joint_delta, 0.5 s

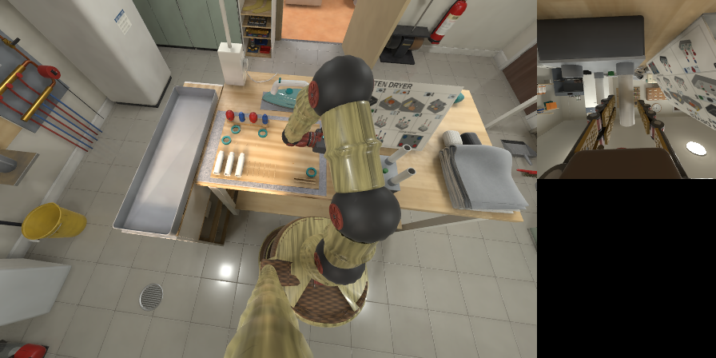R joints -15 23 34 103 -70 90 -18, 474 -148 144, -7 -99 -12, 100 -7 0, 44. Torso joints 216. Base. Camera 36 195 796, 38 2 -92, 6 -100 0

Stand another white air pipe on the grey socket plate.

R405468485486608489547494 B500500500
